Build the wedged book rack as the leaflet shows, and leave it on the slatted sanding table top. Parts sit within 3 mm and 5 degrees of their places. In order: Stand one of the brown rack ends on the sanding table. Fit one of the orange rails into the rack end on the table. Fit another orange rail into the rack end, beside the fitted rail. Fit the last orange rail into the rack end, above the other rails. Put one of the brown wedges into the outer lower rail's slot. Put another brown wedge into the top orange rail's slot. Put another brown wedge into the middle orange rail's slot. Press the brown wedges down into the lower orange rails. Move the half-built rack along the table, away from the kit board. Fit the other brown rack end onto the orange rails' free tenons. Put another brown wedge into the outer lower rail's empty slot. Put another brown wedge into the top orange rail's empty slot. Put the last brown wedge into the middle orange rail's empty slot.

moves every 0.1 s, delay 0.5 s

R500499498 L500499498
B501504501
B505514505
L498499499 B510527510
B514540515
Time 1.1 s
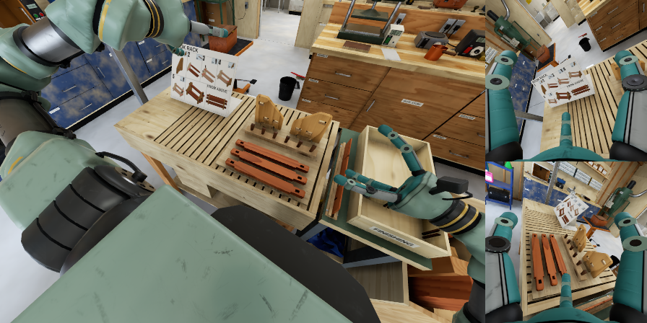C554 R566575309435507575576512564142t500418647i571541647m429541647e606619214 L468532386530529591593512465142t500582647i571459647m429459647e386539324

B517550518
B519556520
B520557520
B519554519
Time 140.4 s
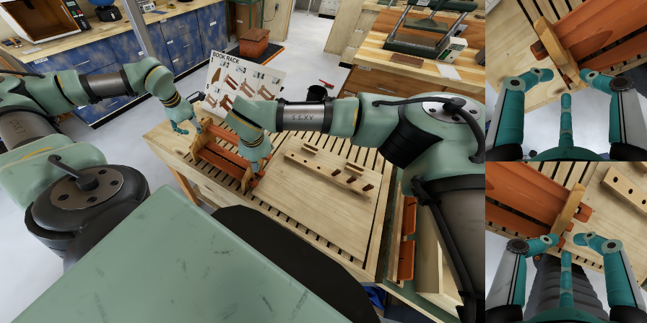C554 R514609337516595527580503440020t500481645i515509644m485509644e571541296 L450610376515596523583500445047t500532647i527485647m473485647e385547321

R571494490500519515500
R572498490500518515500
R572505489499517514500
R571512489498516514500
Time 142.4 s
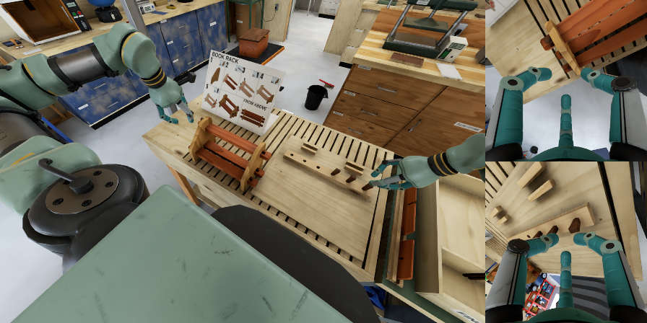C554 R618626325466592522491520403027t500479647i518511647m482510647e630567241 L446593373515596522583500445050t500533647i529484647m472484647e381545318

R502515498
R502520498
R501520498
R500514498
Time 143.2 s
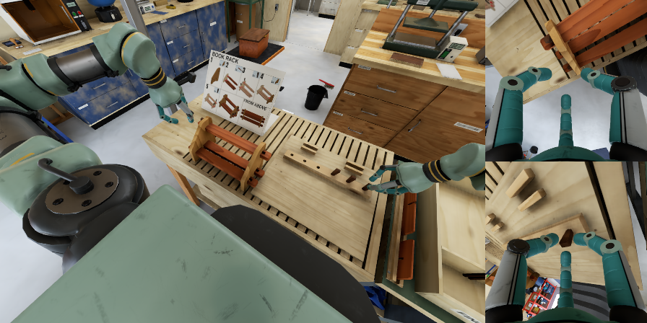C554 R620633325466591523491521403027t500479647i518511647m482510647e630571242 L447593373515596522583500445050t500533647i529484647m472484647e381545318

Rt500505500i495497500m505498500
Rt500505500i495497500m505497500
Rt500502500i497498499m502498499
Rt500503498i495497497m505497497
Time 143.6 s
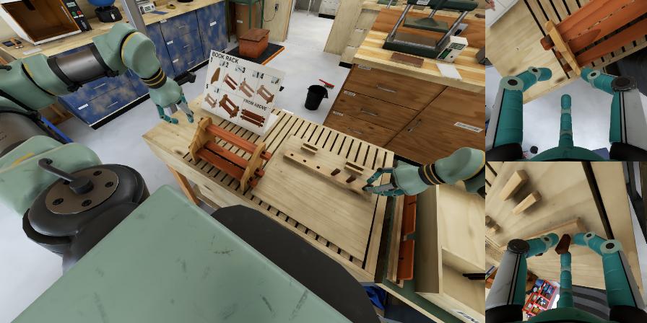C554 R620636325466591523491521403026t500479647i518511647m482510647e629573242 L447593373515596522583500445050t500533647i529484647m472484647e381545318

R500497498t500503498i495497497
R500490498t500504499m504498499
R500482498m503497499
R500475499
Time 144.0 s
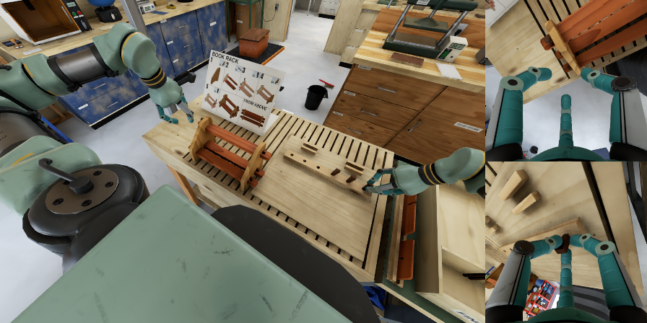C554 R620636325466591523491521403013t500485647i512507647m487508647e629573242 L447593373515596522583500445050t500533647i529484647m472484647e381545318

R500472499
R500472499
R500475498500499501500
R500482498
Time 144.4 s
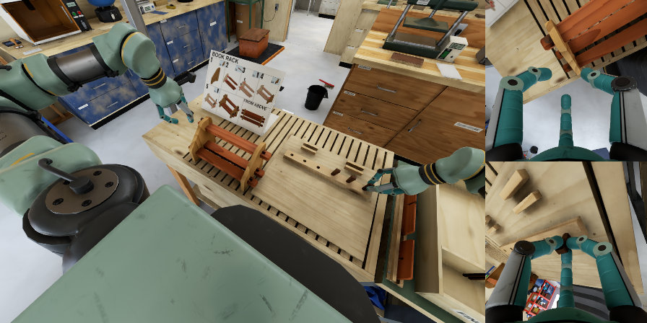C554 R619635325466591523491521403008t500486646i508505644m489508646e629572242 L447593373515596522583500445050t500533647i529484647m472484647e381545318

R500490498
R500496499500500500500
Rm502496499
hold
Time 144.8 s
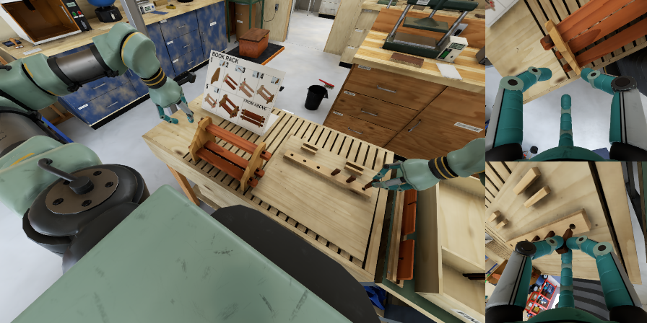C554 R620626325466591523490521403008t500487646i508505644m489508646e631568241 L447593373515596522583500445050t500533647i529484647m472484647e381545318

hold
R487497499
R474495499501501501500
R455493500
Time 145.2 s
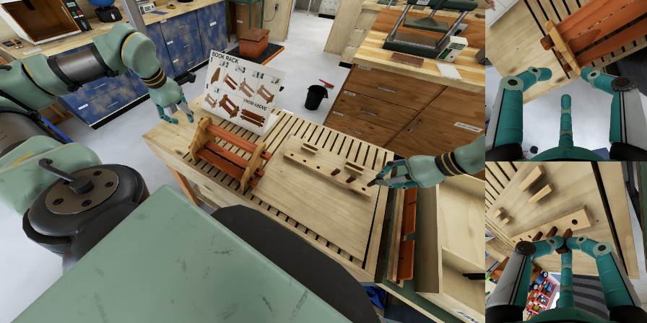C554 R620623325466591522491521403008t500487646i508505644m489508646e631566241 L447593373515596522583500445050t500533647i529484647m472484647e381545318

R443492501502501502500e496512501
R435491501502501502500 Le501502504
R431491502503501503500
R430491502
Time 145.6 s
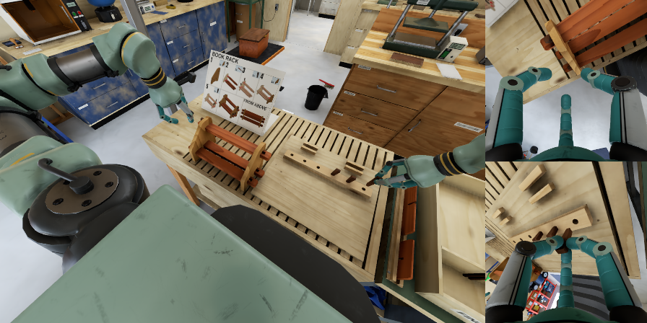C554 R618623325466591522491520403008t500487647i508504644m488507647e631566241 L447593373515596522583500445050t500533647i529484647m472484647e381545318

R430491502502501503500
R430491501502501503500
R430492501502501503500
R430495500502501503500
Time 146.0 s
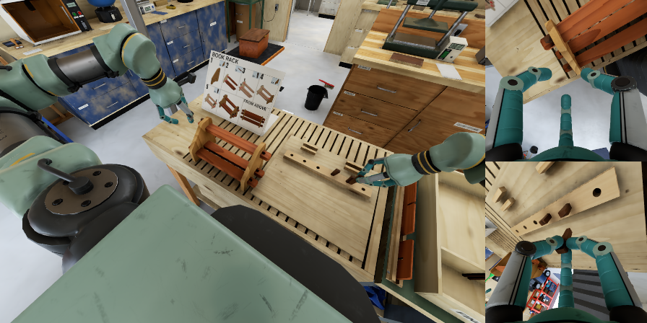C554 R600621326465590524489522403008t500487647i508504644m488507647e630569241 L446594373515596522583500445050t500533647i529484647m472484647e381545318

R430497499502501503500
R430500498502501503500
R430501498503501502500
R430503498503501502500
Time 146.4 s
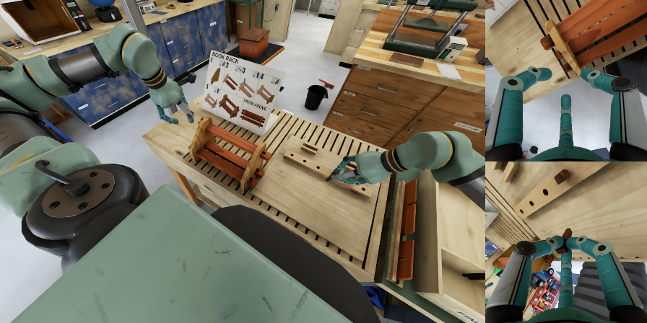C554 R578619327463589527488524404008t500487647i508504644m488507647e628573245 L447594373515596522583500445050t500533647i529484647m472484647e381545318

R430503497502501502500
R430503497502501503500
R431503497
R439505499502500502500
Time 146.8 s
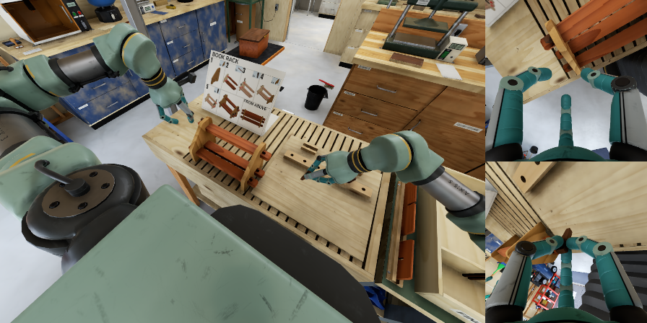C554 R555618327460587529486526404008t500487647i508504644m488507647e622577253 L447594373515596522583500445050t500533647i529484647m472484647e381545318

R449507503
R461510507
R471511509
R483509506
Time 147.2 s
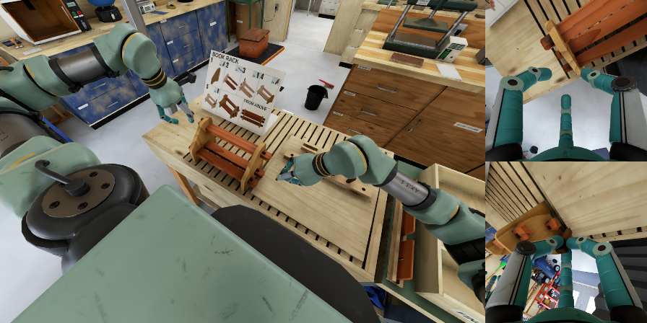C554 R532619327459585532484527405008t500487647i508504644m488507647e612582263 L447594373515596522583500445050t500533647i529484647m472484647e381545318

R492504503
hold
hold
Ri499500500m503495498
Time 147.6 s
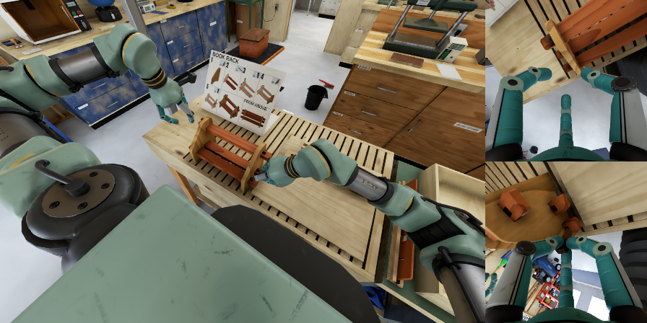C554 R516622328458585533484528406008t500487647i508504644m488507647e601586272 L447594373515596522583500445050t500533647i529484647m472484647e382545318

hold
hold
hold
R501499499
hold
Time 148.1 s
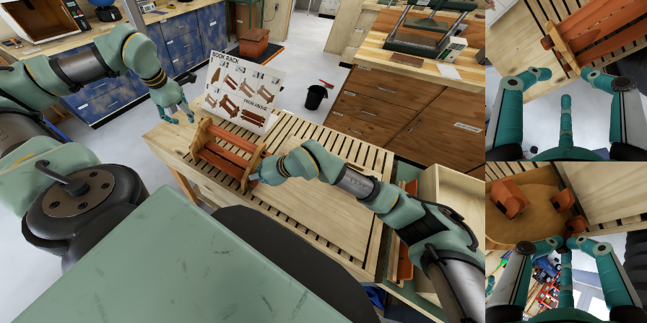C554 R513624329458584533484529406008t500487647i508504644m488507647e597588274 L447594373515596522583500445050t500533647i529484647m472484647e382545318

hold
R499501499499500499500
R497502500499500498500
R497502500
R498501499499499498500
hold
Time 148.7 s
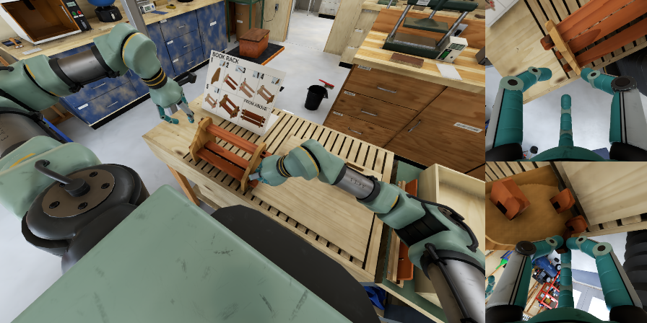C554 R513624330458584533484529406008t500486647i507505645m488507647e597588274 L447594373515596522583500445050t500533647i529484647m472484647e382545318

hold
R500500499
R500502499
R499504499
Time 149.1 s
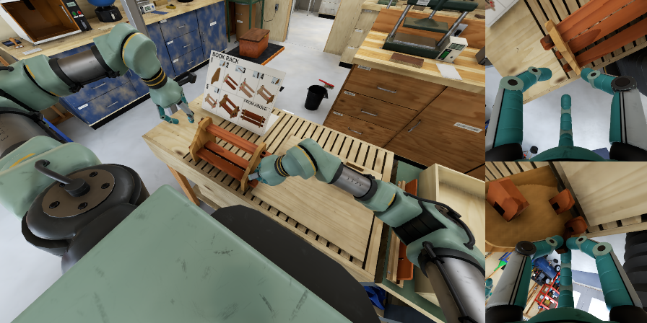C554 R512625330459585532484528405008t500486647i507505645m488507647e596587275 L447594373515596522583500445050t500533647i529484647m472484647e382545318

R499505499500500499500
R499504499
hold
Ri500499500m503497498
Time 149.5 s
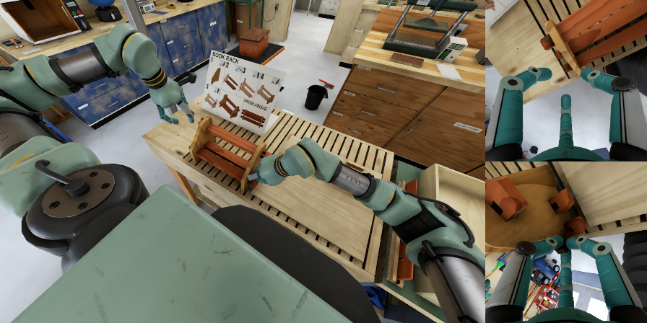C554 R512625330460586531485527405008t500486647i507505645m488507647e596587276 L447594373515596522583500445050t500533647i529484647m472484647e382545318

hold
hold
R498500500497500496500t500506497i496497498m506494497
R496502502495500492500t500507497i494497497m507493496
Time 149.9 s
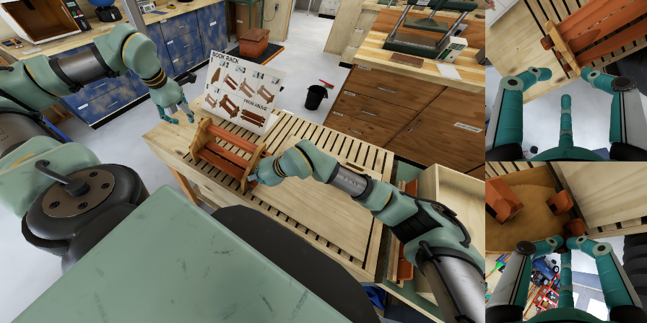C554 R512627330460586531486527405008t500486647i507505645m488507647e595588276 L447594373515596522583500445050t500533647i529484647m472484647e382545318

R493505503493500490500i494497497
R493507503493500490500t500505498i496498498m505495497
R496505501495501493500t500502499i499499499m502498499
Rt500499500i501501500m499501500
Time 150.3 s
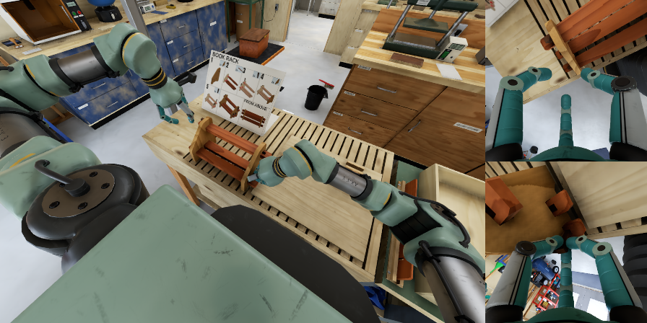C554 R512628330460586531486527405008t500486647i508504645m488507647e595588276 L447594373515596522583500445050t500533647i529484647m472484647e382545318

R502500497t500498500i503501500m498501500
R503499497t500500499i501500500m500500499
Rt500499500i501501500m499500500
Rt500497500i503502500m497501500
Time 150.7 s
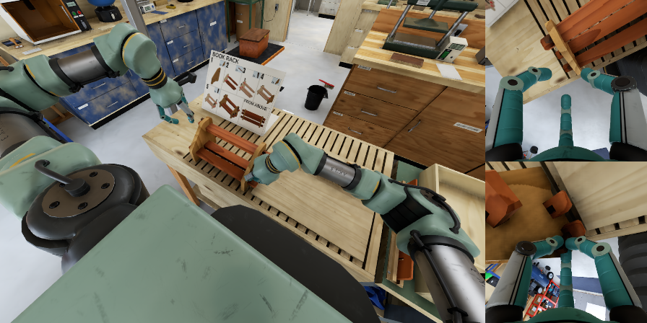C554 R510630331469592524488522403006t500487647i506503644m489507647e590583281 L447594373515596522583500445050t500533647i529484647m472484647e382545318

Rt500496500
Rt500498500i504502501
Ri504503502
R501497498i504502502
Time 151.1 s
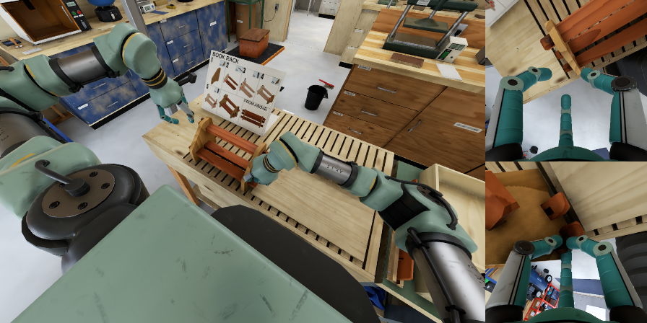C554 R510630331472593523488520403010t500485646i508504644m487508646e588582283 L447594373515596522583500445050t500533647i529484647m472484647e382545318

R507489496i503502501
R515480494t500497500i505503501m497502500
R531476494500499500500
R547477495t500497500
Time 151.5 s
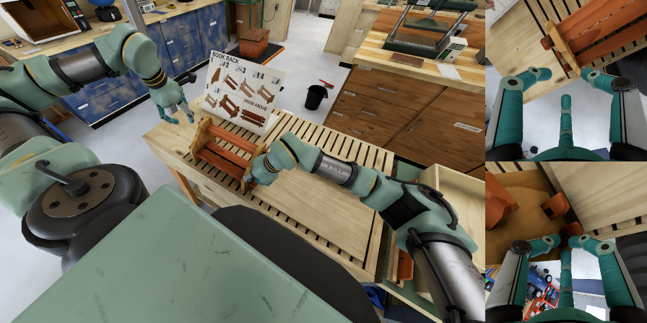C554 R511630331472593523488520403017t500482646i512506645m485509647e588582283 L447594373515596522583500445050t500533647i529484647m472484647e382545318

R561481498
R569485500499499500500
R572486501
R573488501
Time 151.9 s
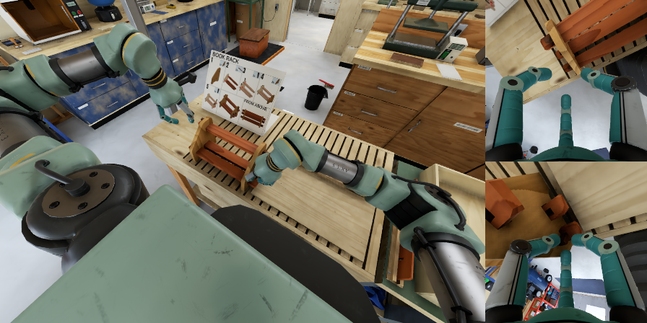C554 R513627330472593523488521403023t500480646i517509646m483510647e590580282 L447594373515596522583500445050t500533647i529484647m472484647e382545318

R572489501
R572491501499500499500
R573495501
R574499501
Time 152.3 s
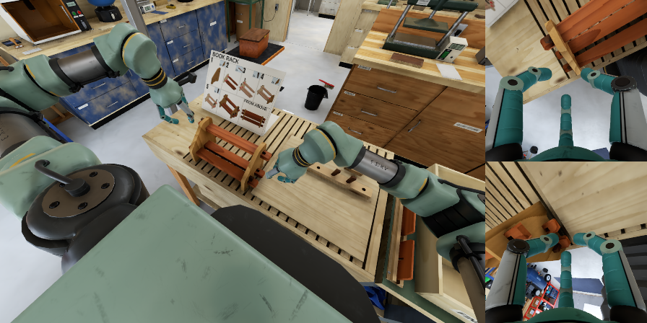C554 R532621330471593522489520403027t500478646i518510647m481511647e603575276 L447594373515596522583500445050t500533647i529484647m472484647e382545318

R574503501499499500500e520496473
R573507501
R573509501
R572511501
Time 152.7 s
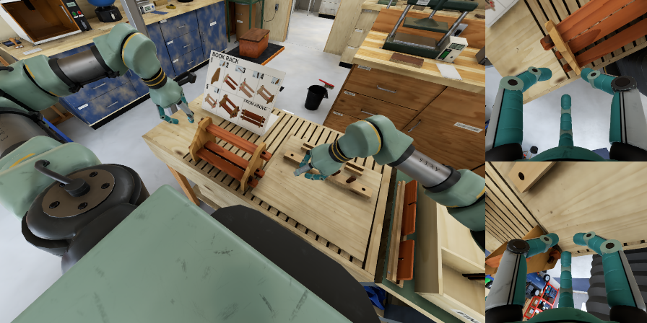C554 R555619331472593521489519402027t500478647i518510647m481511647e615571265 L447594373515596522583500445050t500533647i529484647m472484647e381545318

R571510501
R567511500
R552514500500500499500
R534517499
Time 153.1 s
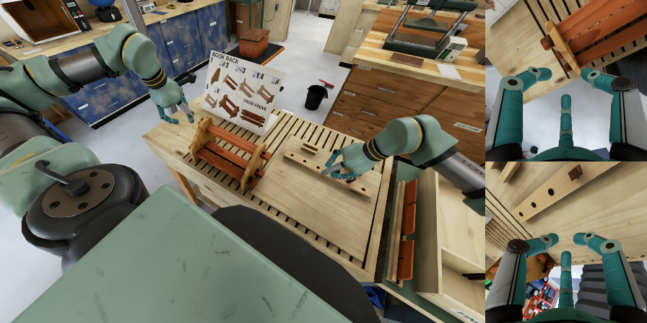C554 R578620332471594520490518402027t500478647i518510647m481511647e623568256 L447594373515596522583500445050t500533647i529484647m472484647e381546318

R516514499
hold
R501502498500500500500
R500500498
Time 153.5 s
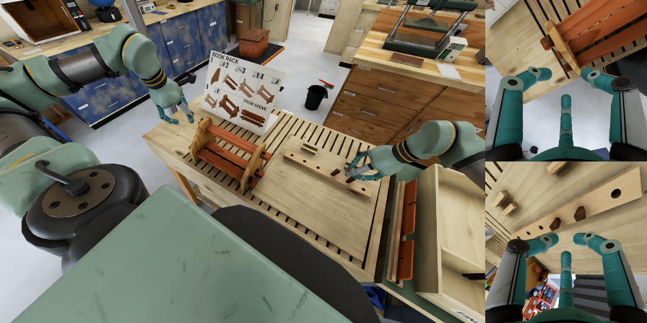C554 R601624333471594520490518402027t500478647i519510647m481511647e626567251 L447594373515596522583500445050t500533647i529484647m472484647e381545318

hold
hold
R501507498
R501515498500499500500
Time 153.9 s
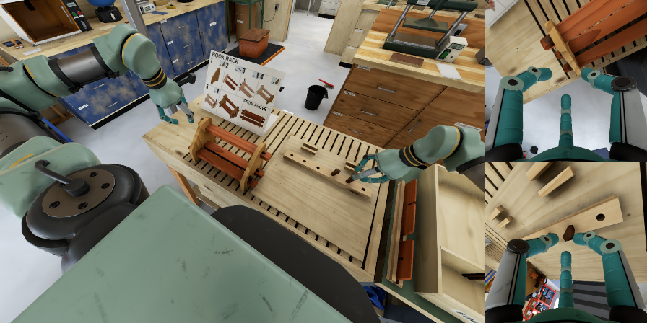C554 R607628333472594519491517402027t500478647i519510647m481511647e626568251 L446594373515596522583500445050t500533647i529484647m472484647e381545318

R501520497
R500520498
R500513498
hold
hold
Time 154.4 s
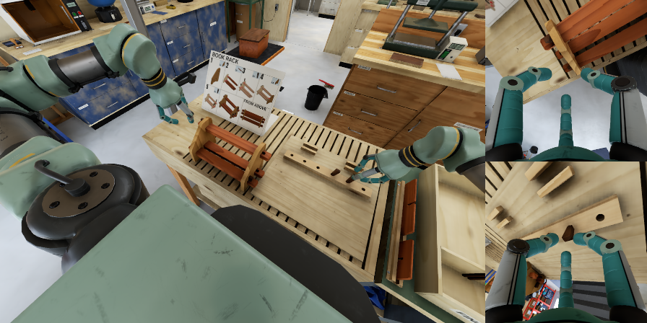C554 R607629333471594519490517402027t500478647i519510647m481511647e626569251 L447594373515596522583500445050t500533647i529484647m472484647e381545318

R500500498t500504500i496498500m504498500
Rt500505500i495497500m505497500
Rt500505500i495497500
Rt500505500i495497500m505497500
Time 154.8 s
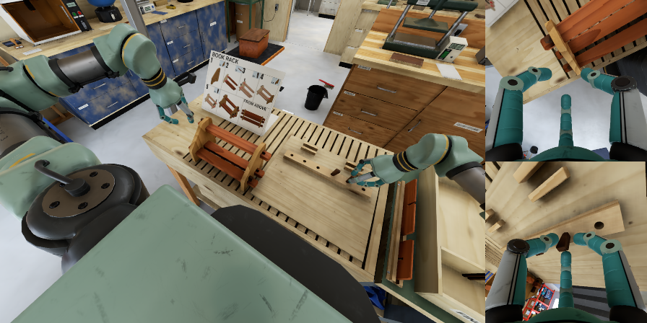C554 R607635333471594519491517402027t500478647i519510647m481511647e625572251 L447594373515596522583500445050t500533647i529484647m472484647e381545318

Rt500501500i498499499m502499499
Rt500503499i495497498m505497498
R500497498t500503499i495497498
R500490498
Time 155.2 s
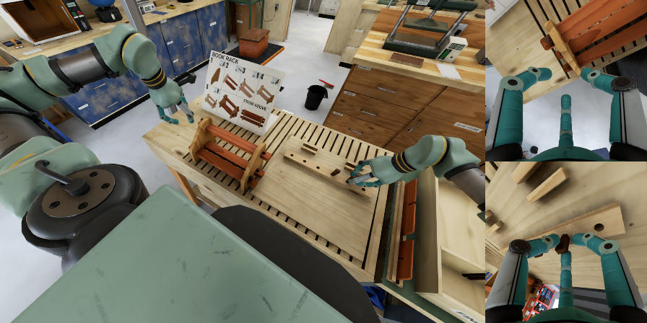C554 R607636333471594519491517402021t500482647i516509647m484509647e624573251 L447594373515596522583500445050t500533647i529484647m472484647e381545318

R500482498t500503499
R500475499m503497498
R500472499
R500472499
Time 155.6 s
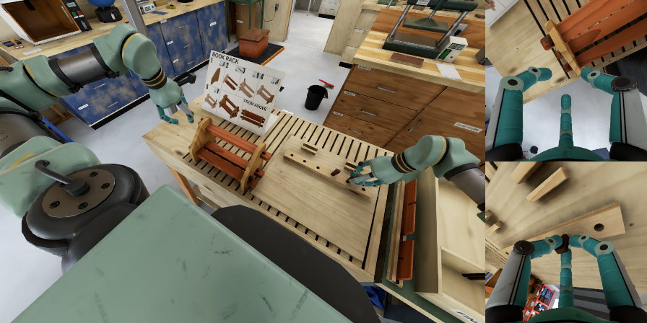C554 R607636333471594519491517402012t500485646i511506646m488507646e624573251 L447594373515596522583500445050t500533647i529484647m472484647e381545318

R500475498
R500482498
hold
hold
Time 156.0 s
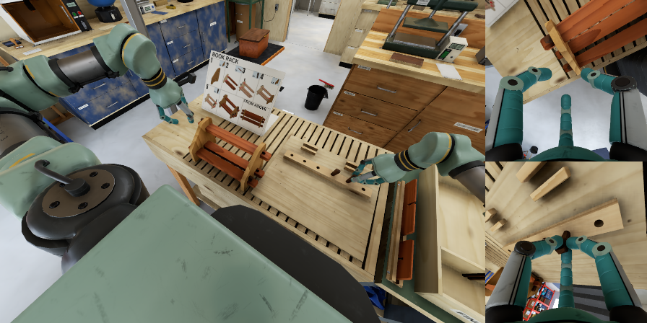C554 R607632333471594519491517402008t500486646i508504645m489507646e625570251 L447594373515596522583500445050t500533647i529484647m472484647e381545318

hold
hold
R490492500
R479485502
